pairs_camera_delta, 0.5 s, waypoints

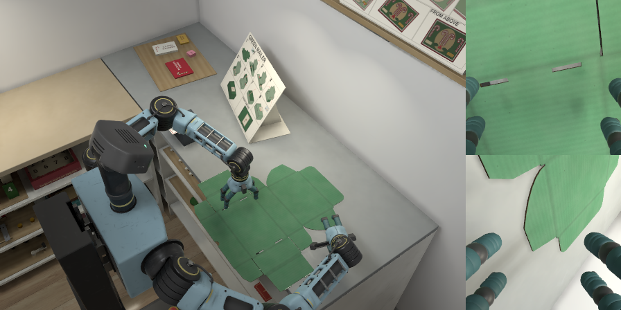R 330 254 1541, 1 -12 99, -23 -97 -12, 64, tips 19 -40 131, 19 40 131, -19 40 131, -19 -40 131. L 24 156 1685, 0 63 78, 94 -27 22, 102, tips 19 59 131, 19 -59 131, -19 -59 131, -19 58 131. Base. Camera 1394, -2 -68 -73

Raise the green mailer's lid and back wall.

R: position x=+4 y=-6 z=+28 rotation rx=+17.7 ry=-5.5 rz=+9.8 thumb thumb_x=+0 thumb_y=+0 thumb_z=-1 index index_x=+0 index_y=+0 index_z=+0 middle middle_x=+0 middle_y=+0 middle_z=+0 ring ring_x=+0 ring_y=+0 ring_z=+0 | L: position x=+5 y=+48 z=-6 rotation rx=+1.4 ry=+1.0 rz=-18.0 grip=+1 thumb thumb_x=+0 thumb_y=+0 thumb_z=+0 index index_x=+0 index_y=+0 index_z=+0 middle middle_x=+0 middle_y=+0 middle_z=+0 ring ring_x=+0 ring_y=+0 ring_z=+0 | base forward=+0 left=+0 turn_left=+0.0
